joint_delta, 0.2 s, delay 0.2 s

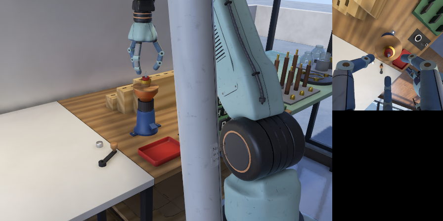R joints 13 19 76 2 75 162, 508 -115 254, -1 0 -100, -100 -8 1, 68, tips 0 -42 147, 36 21 146, -36 21 147. Torso joints 190. Base. Camera -306 468 552, 69 -59 -42, -64 -77 3

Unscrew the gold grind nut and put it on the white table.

R515524502504472554501t500499500i500500500m500500500
